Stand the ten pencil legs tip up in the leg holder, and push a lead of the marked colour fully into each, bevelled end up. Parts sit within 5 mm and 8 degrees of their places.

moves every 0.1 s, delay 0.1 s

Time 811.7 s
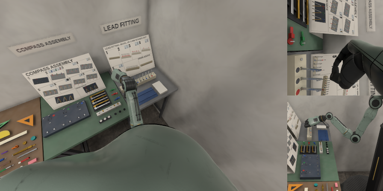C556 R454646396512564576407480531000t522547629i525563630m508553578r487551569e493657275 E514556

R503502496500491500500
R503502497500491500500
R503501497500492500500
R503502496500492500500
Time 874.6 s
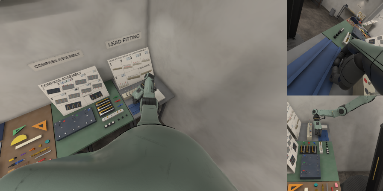C556 R484709375493599492422490439000t522545627i525567630m508552590r487548580e504629321 E514556

Rt500502502i500496501
hold
Rt500502501
Rt500499500i500499500
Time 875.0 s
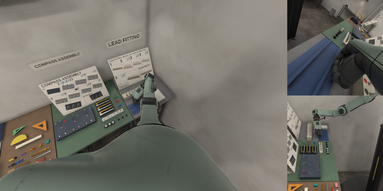C556 R484709375493599492422490439000t522548628i525564631m508552590r487548580e504629321 E514556

Rt501502499i501497499m500500498r500500498
R500504499m500499496r500500496
R500503499i500497499
R500502499i500497499m500500496r500500496
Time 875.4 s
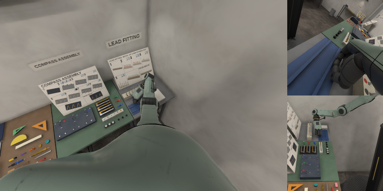C556 R484709375493599492422490439000t522548628i526563630m508552587r487548577e505629321 E514556

R500501499m500500496r500500497
R500500500m500500496r500500497
R500499501m500500496r500501497
R499499501500501500500r500501497
